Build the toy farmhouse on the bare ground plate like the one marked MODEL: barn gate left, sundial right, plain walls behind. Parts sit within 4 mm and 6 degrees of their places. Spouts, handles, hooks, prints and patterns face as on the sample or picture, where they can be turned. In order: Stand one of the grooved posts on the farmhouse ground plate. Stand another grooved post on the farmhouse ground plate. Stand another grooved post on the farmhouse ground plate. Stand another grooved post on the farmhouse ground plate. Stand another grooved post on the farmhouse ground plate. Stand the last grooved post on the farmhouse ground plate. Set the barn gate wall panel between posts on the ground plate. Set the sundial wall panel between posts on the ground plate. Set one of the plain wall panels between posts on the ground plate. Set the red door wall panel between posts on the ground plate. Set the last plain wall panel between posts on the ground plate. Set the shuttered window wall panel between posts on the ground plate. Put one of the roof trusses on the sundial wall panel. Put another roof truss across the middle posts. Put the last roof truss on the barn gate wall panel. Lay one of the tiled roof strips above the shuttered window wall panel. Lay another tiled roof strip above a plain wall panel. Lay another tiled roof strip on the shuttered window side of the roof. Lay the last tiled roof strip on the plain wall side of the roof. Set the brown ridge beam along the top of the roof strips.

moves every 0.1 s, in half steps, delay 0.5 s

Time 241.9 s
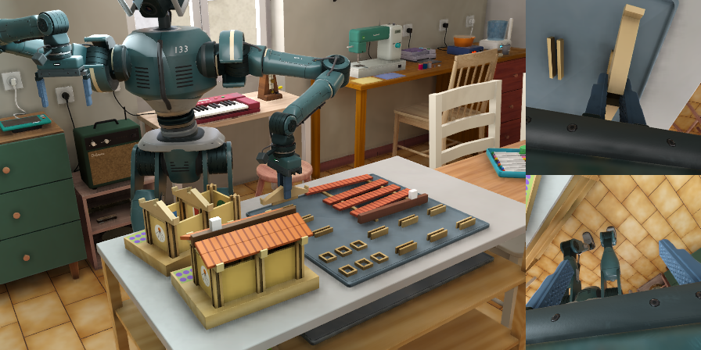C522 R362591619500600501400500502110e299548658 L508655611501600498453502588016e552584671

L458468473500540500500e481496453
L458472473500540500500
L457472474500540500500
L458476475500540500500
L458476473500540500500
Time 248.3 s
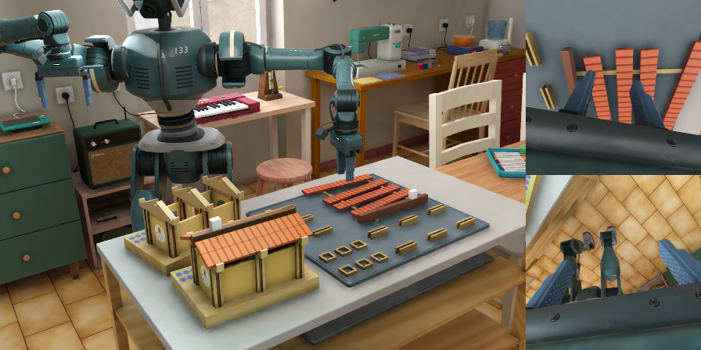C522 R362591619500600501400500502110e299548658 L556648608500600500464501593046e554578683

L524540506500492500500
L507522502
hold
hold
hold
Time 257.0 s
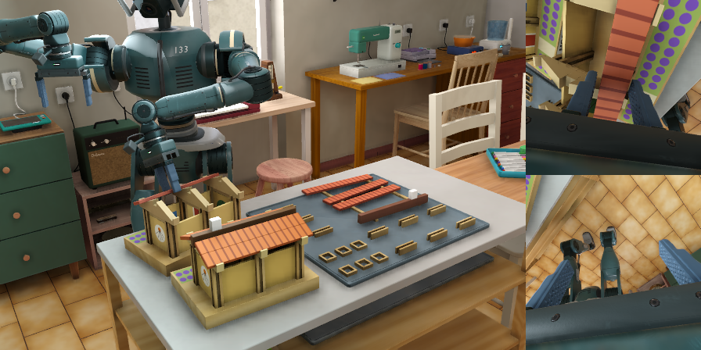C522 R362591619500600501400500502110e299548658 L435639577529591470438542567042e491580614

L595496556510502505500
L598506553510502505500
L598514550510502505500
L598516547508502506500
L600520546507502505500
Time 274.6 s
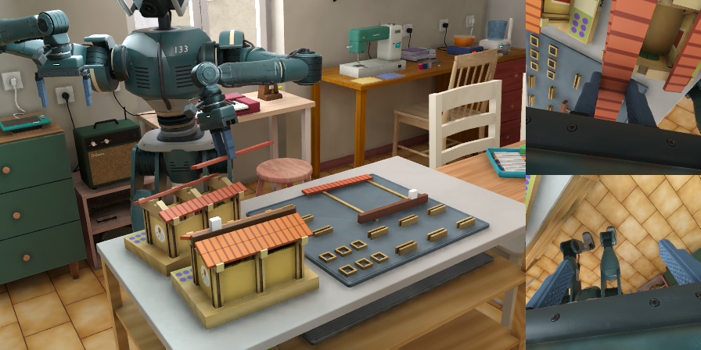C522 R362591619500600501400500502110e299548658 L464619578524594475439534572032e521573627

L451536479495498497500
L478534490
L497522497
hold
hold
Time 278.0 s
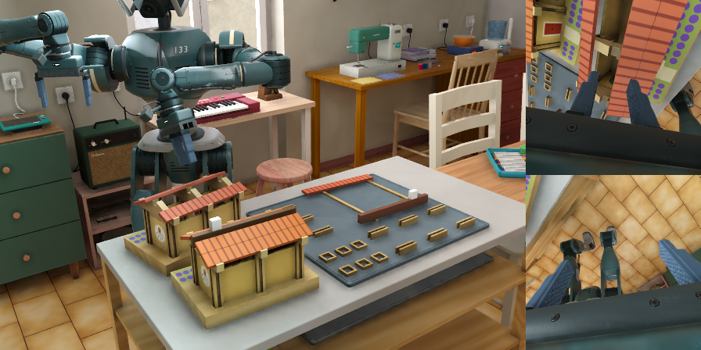C522 R362591619500600501400500502110e299548658 L451619581525593472440537571037e512570621

L600530549510506505500
L595530553508506506500
L592528555508506506500
L590530559510506505500
L589530564508506503500
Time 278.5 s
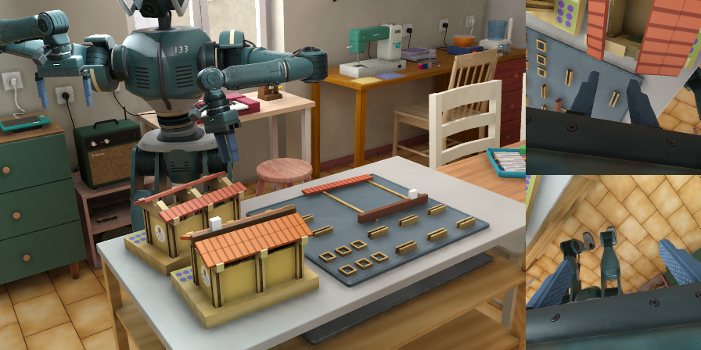C522 R362592619500600501400500502110e299548658 L479626592520596479443529577037e537574641

L587530568507506505500
L584530570508506506500
L579530574508506506500
L577528574508506506500
L576530577508506506500
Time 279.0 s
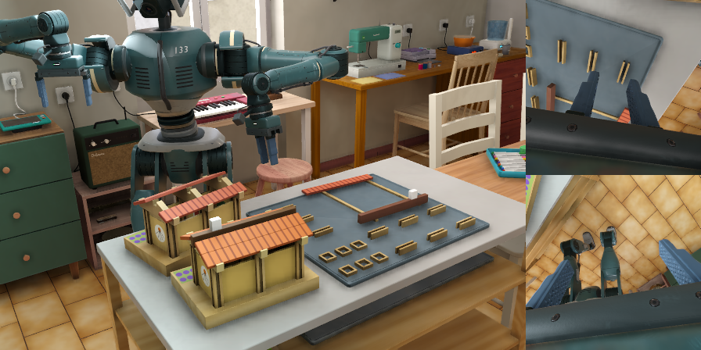C522 R362591619500600501400500502110e299548658 L504634607514598485447520582037e552577670

L574532577507506505500
L572536575507506505500
L568542571507506505500
L564550566507506505500
L554558557505506503500e489492533
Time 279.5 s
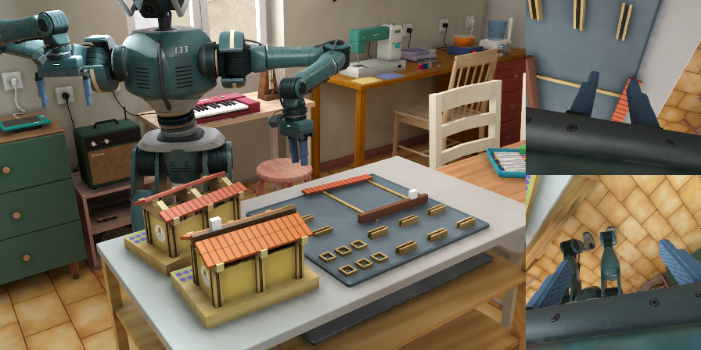C522 R362591619500600501400500502110e299548658 L527643628507599492451510587037e554576700

L543564547505504503500e495500515
L528558529e500504500
L512546514
L503522503
hold
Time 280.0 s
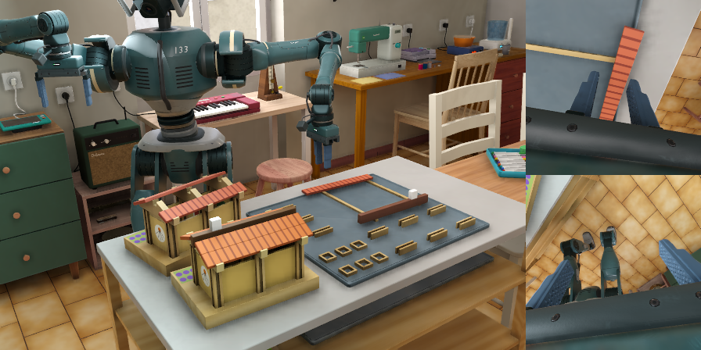C522 R362591619500600501400500502110e299548658 L543654645502600498455503589037e550572717

L500500500
hold
L500502500500502500509
L502508499
L502516499
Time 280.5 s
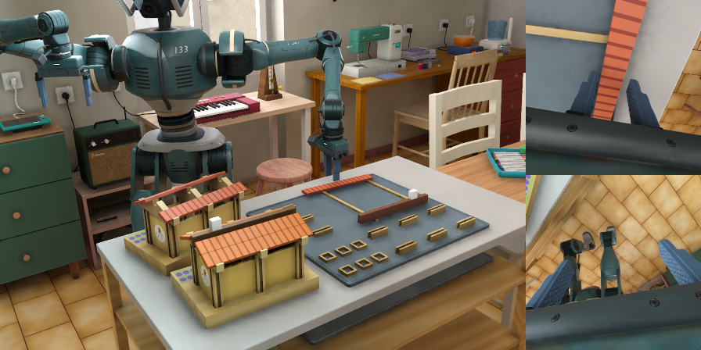C522 R362591619500600501400500502110e299548658 L548665650501600499457501590037e550573716

L500526500
L500532500502500499500
L501530502
L500522500
L500512500
L500504500
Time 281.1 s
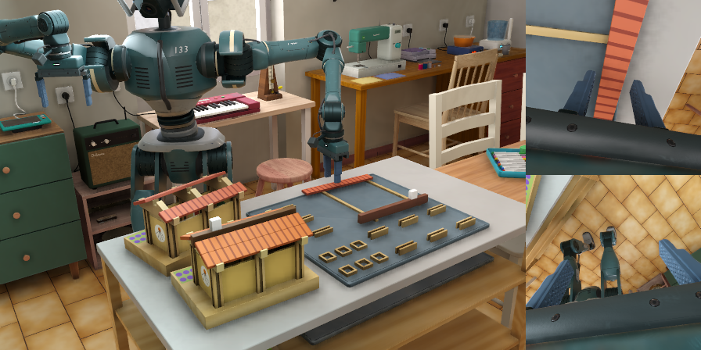C522 R362591619500600501400500502110e299548658 L549667650501600499457501590046e551573714

hold
hold
L500500500500500500460
L500500500500500500460
L500500500500500500460
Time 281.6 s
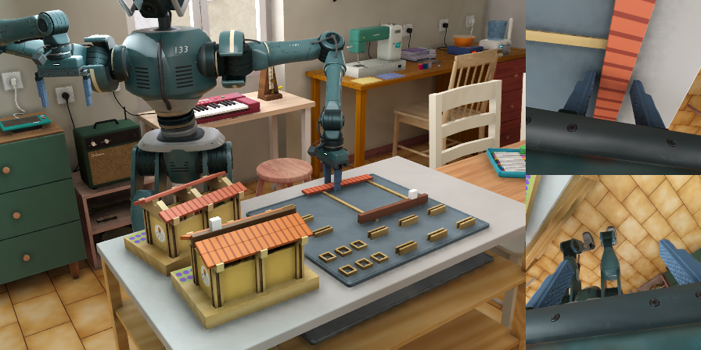C522 R362591619500600501400500502110e299548658 L549673650502600500457501590046e552573711

L500500500500500500465
hold
hold
hold
hold
L500482500
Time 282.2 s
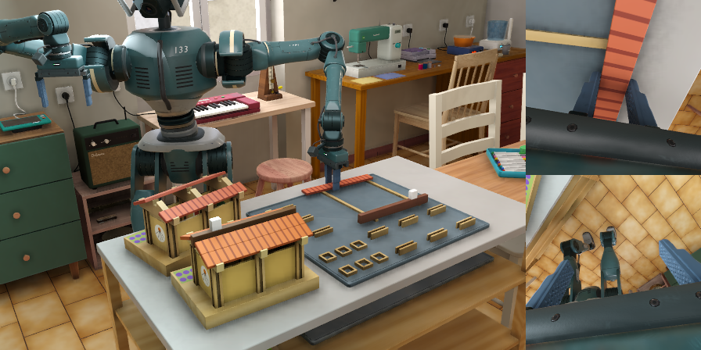C522 R362591619500600501400500502110e299548658 L549673650502600500457501590032e552573711

L499462498
L493432492501498502500e490494535
L484410485e489502530
L468404472503498503500
L451410461505496503500
L436420447507496505500
L430432439508496506500
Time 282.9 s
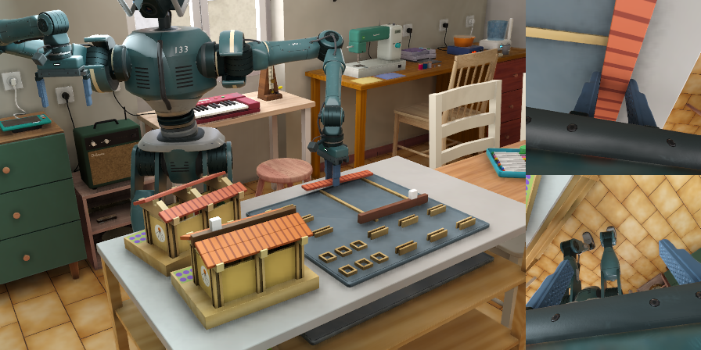C522 R362591619500600501400500502110e299548658 L548663649501600500456500590032e551573715

L424444436508494506500
L421452433508494506500
L419456433507494508500
L417460431507494508500
L416466430508492506500
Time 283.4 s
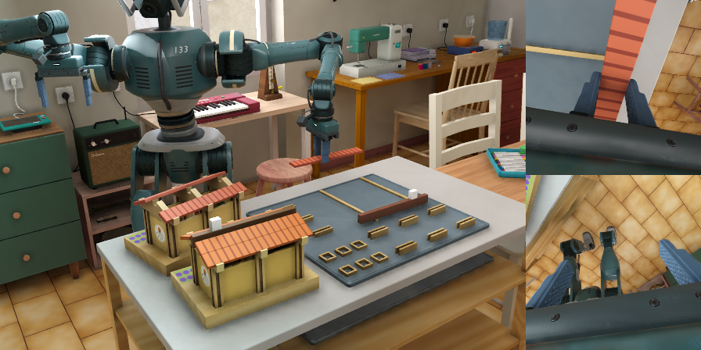C522 R362591619500600501400500502110e299548658 L533641637497600505453494588032e553574709

L415468428508492506500
Re500498500 L415470428508494506500e475496385
L415474428508494506500
L416476427508494506500
L415478428508494506500
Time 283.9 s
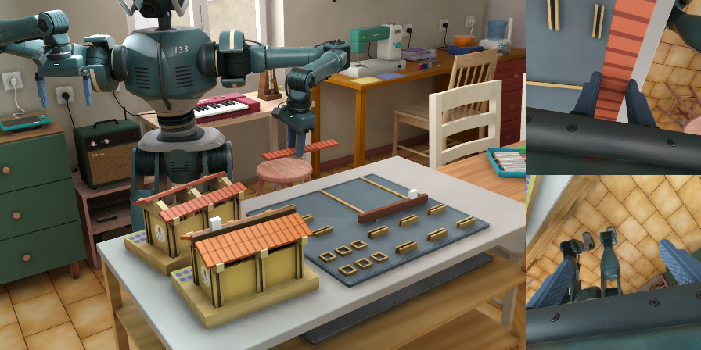C522 R362591619500600501400500502110e299548658 L513631621492599511449486585032e554577681

L415478428507494505500
L416478430507492505500
L418480428507492505500
L418482428508494506500
L418486428508494506500
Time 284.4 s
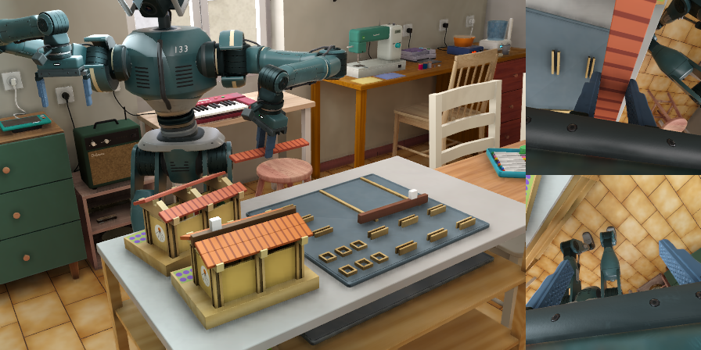C522 R362591619500600501400500502110e299548658 L490624602485597518445477580032e544576652

Re502500499 L419488430507494505500e414490434
L420494431507494505500e410492441
L421500433507494505500
L425514437505494503500
L435528442505496503500
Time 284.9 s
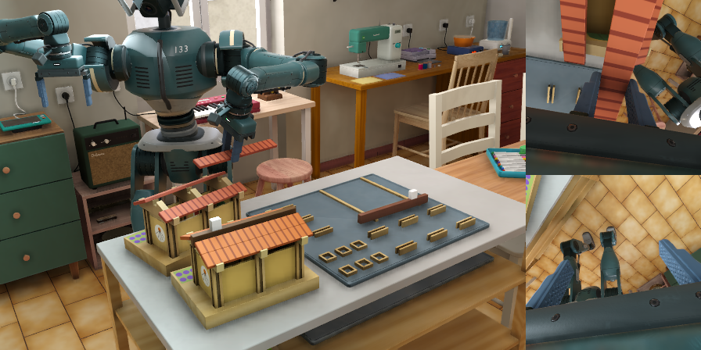C522 R362591619500600501400500502110e299548658 L468619583479595525442467575032e525575629

L458536460503496503500
L482538482
L498526494
hold
hold
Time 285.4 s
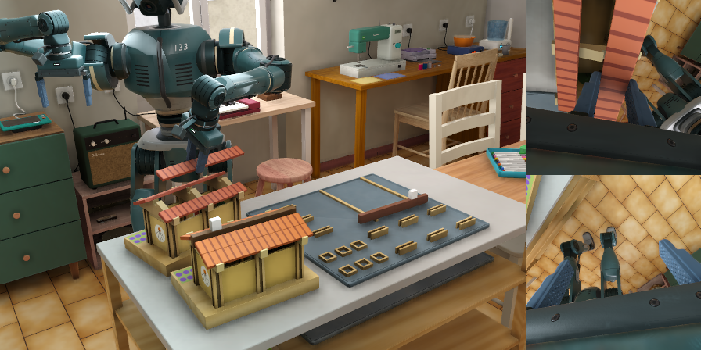C522 R362592619500600501400500502110e299547658 L447622566474591531440459569032e499575616

hold
hold
L503514500
L503528500
L501536502
L501534502
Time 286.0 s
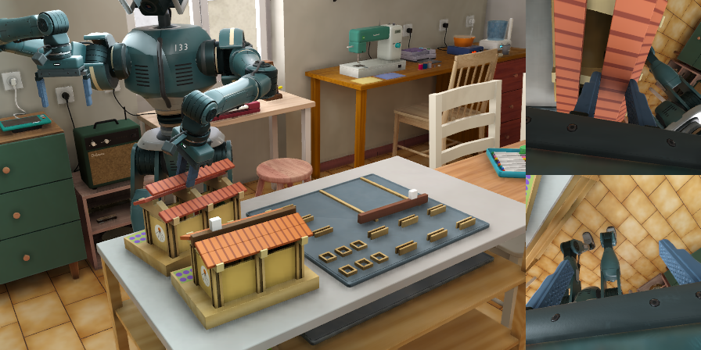C522 R362591619500600501400500502110e299547658 L445626564473591530439460569032e495578615

L500528500
L500520500
L500510500
hold
hold
